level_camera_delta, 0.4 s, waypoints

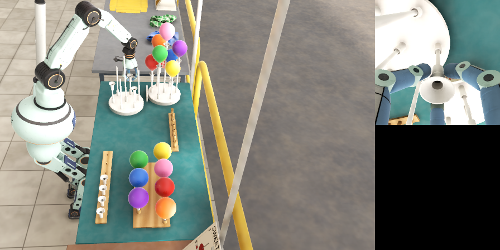R -257 1279 1920, 0 100 0, 67 0 74, 20, tips 0 -18 146, 15 9 146, -16 9 146. Base. Camera 1435, 5 65 76, 100 -8 0

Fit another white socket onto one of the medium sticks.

R500500500500500500534t500483501i515508501m486508501 B500501500
